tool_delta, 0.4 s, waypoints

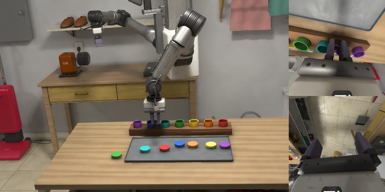R -331 432 2343, 0 100 0, -18 0 98, 94. L -2 678 1590, -1 100 0, -99 -1 12, 17. Base. Camera 763, -3 33 94, 100 8 0

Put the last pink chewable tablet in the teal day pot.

R500500500 L469461499500500500495 B500500500
